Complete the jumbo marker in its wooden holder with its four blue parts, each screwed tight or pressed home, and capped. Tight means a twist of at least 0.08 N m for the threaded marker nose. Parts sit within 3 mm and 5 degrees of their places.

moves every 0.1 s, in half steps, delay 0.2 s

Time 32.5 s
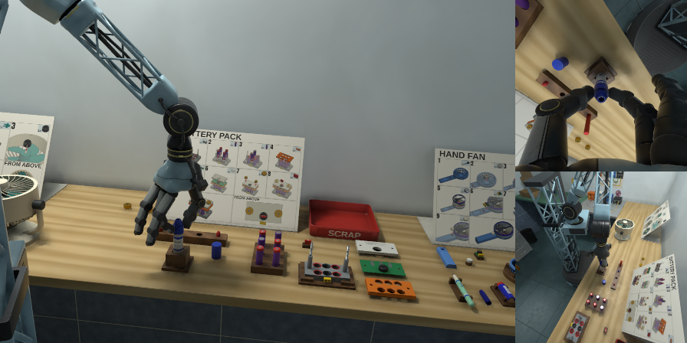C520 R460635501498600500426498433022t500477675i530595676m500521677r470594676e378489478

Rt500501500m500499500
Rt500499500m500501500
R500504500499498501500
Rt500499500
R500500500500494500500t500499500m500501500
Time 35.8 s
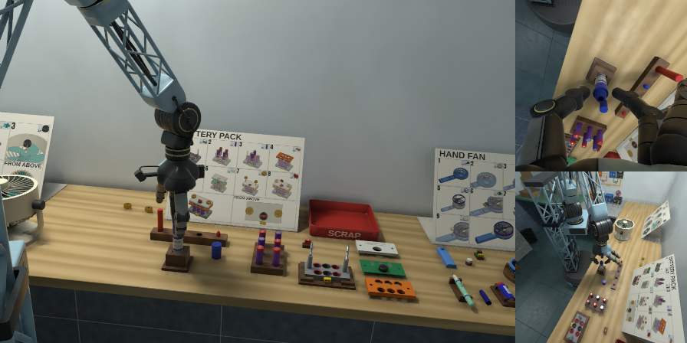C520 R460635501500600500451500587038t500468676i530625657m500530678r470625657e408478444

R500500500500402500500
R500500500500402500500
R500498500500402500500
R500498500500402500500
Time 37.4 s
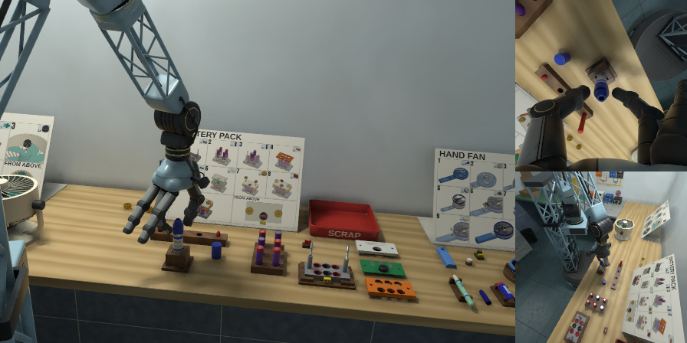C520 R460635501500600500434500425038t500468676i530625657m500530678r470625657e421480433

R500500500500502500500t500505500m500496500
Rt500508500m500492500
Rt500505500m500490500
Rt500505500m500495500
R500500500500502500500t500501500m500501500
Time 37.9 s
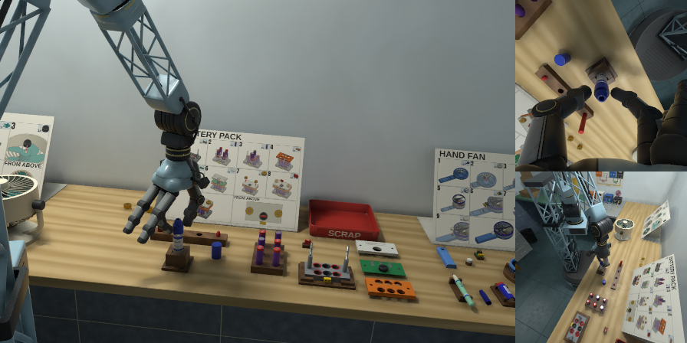C520 R460635501500600500433500426028t500473676i530625657m500525678r470625657e421480433

Rt500505499i500498502m500494498r500498502
R500500500500506500500t500509497i500493506m500485495r500493506
R500500500500526500500t500513495i500493506m500479492r500493506
R500498500500552500500i500492506r500492506
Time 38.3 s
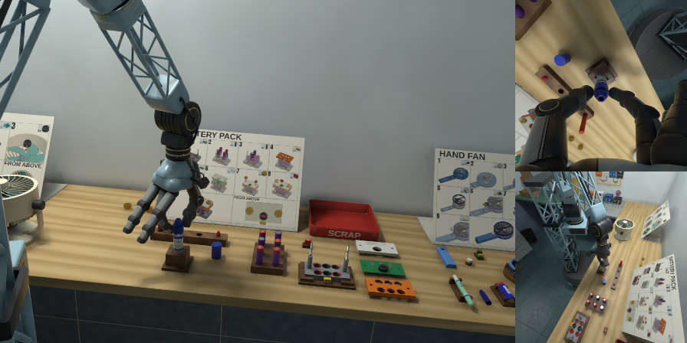C520 R460635501500600500432500427024t500475676i530624658m500522678r470624658e420480433

R500498500500576500500t500513495i500492506m500480492r500492506
R500500500500590500500i500492506r500492506
R500500500500596500500i500492505r500492505
R500500500500598500500i500492505r500492505
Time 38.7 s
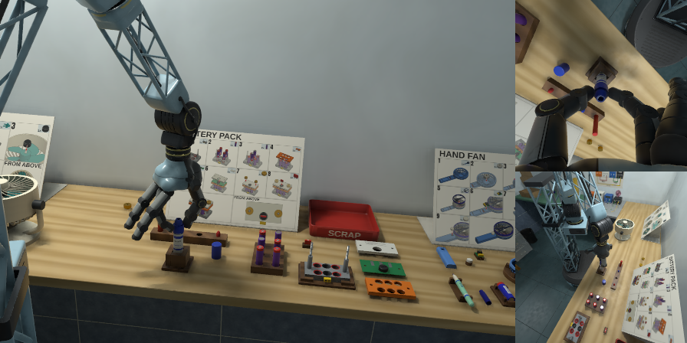C520 R460635501500600500408500460021t500476675i530614666m500521678r470614666e417479436

R500500500500598500500i500492505r500492505
R500500500500598500500i500492505r500492505
R500498500500598500500i500492504r500493504
R499498499500598500500
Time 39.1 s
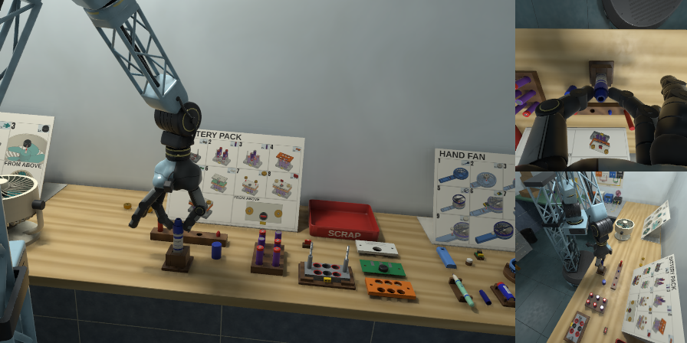C520 R460635501500600500404500529021t500476675i530604672m500521678r470604672e413479440

R499500499499598501500
R500500500499598501500i500497501r500498501
R500500500500596500500
R500500500500596500500
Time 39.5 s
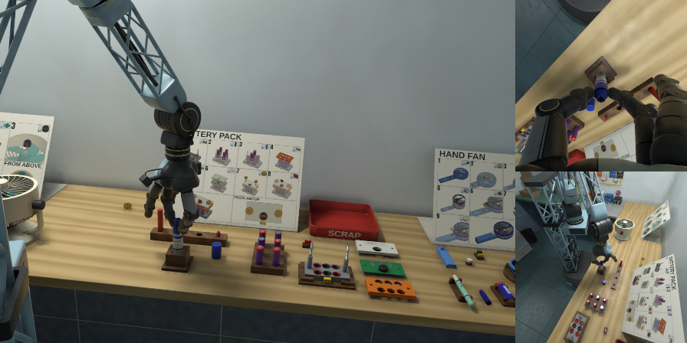C520 R460635501500600500447500585021t500477675i530597675m500521678r470599675e408478444

R499500499500598500500
R500500500500598500500
R500500500500598500500
R500500500501598501500
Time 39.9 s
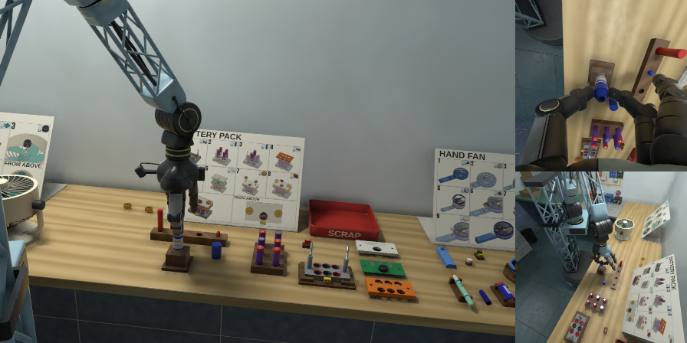C520 R460635501500600500514500599021t500477675i530595676m500521678r470598676e404478448

R500500500500598500500
R499500499499598501500
R499500501500598500500e486502515
R500500500500598500500
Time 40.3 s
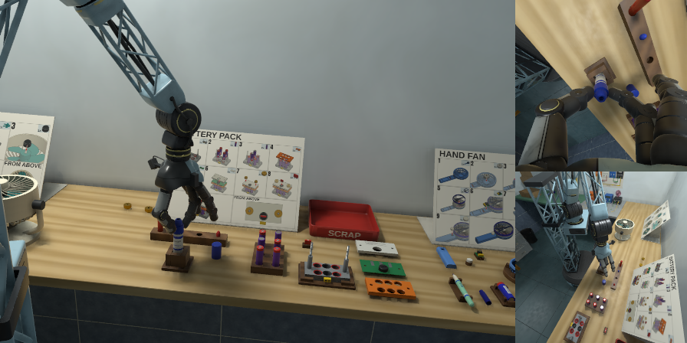C520 R460635501500600500575500566021t500477675i530595676m500521678r470598676e400479452

R500500500500598500500
R499500501500598500500
R499500501500598500500
R500500500500598500500
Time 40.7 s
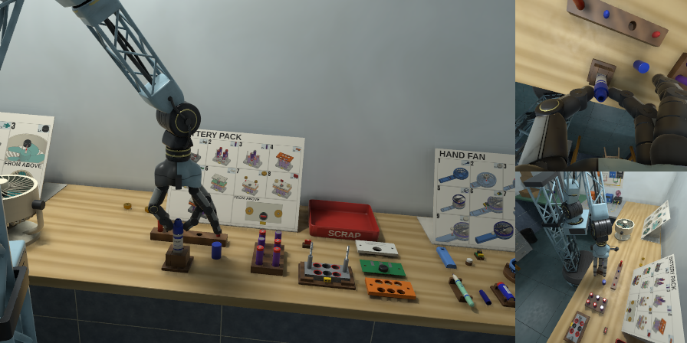C520 R460635501500600500600500501021t500477675i530595676m500521678r470598676e397479455

R500500500500598500500
R500500500499598501500
R500500500499598501500
R500500500500600500500
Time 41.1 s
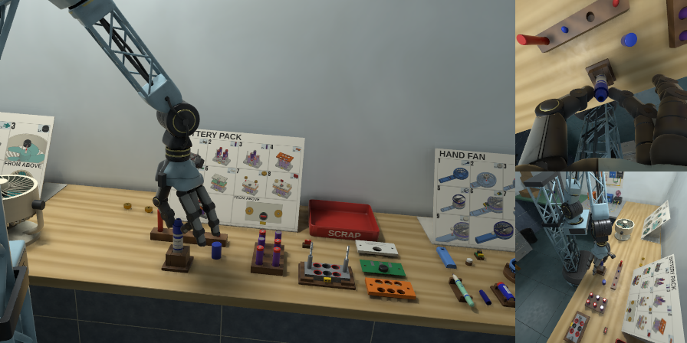C520 R460635501500600500576500435021t500477675i530595676m500521678r470598676e392481460

R500502500500602500500
R500502500500602500500
R501502501500602500500
R499500501500602500500
